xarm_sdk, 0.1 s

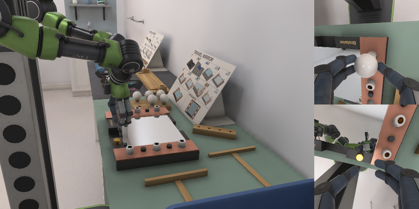R 194 -123 132, 0 0 -100, 34 -94 0, 31, tips 0 -24 145, 12 23 146, -12 23 146. L 222 145 102, -3 -27 -96, 10 96 -27, 37, tips 0 27 145, 12 -27 147, -12 -27 146. Base. Camera 90 -908 505, 27 89 -37, 96 -28 3
right.set_servo_cartesian([194.3, -122.8, 132.0, 179.8, -0.2, 19.7])
right.set_gripper_position(207)
right.move_thumb(0.0, -24.4, 145.1)
right.move_index(11.5, 23.4, 146.3)
right.move_middle(-11.5, 23.3, 146.2)
left.set_servo_cartesian([221.7, 144.7, 102.0, -164.4, -0.1, 173.8])
left.set_gripper_position(251)
left.move_thumb(0.0, 27.3, 145.1)
left.move_index(11.5, -27.4, 146.7)
left.move_middle(-11.5, -26.5, 146.4)
base.move(0.0, 0.0, 0.0)

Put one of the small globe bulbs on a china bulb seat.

right.set_servo_cartesian([194.2, -123.0, 132.1, 179.8, -0.2, 19.7])
right.set_gripper_position(206)
right.move_thumb(0.0, -24.5, 145.1)
right.move_index(11.5, 24.2, 146.2)
right.move_middle(-11.5, 23.1, 146.1)
left.set_servo_cartesian([223.4, 144.5, 100.8, -164.8, 0.3, 137.3])
left.set_gripper_position(150)
left.move_thumb(0.0, 15.2, 142.1)
left.move_index(11.5, -17.0, 144.4)
left.move_middle(-11.5, -16.2, 143.6)
base.move(0.0, -0.1, 0.0)
